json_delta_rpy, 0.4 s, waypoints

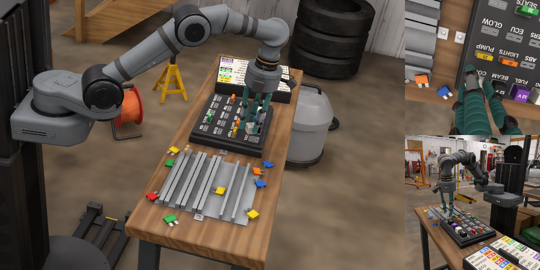R 620 72 91, -7 -2 -100, -74 67 4, 33. Base. Camera 499 -1274 927, -1 83 -55, 99 8 11

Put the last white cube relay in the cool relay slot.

{"arm": {"position": {"x": 15.9, "y": 10.4, "z": -6.6}, "rotation": {"roll": -0.4, "pitch": 1.0, "yaw": -25.1}, "grip": 0.19}, "base": {"forward": 0.0, "left": 0.1, "turn_left": 0.0}}
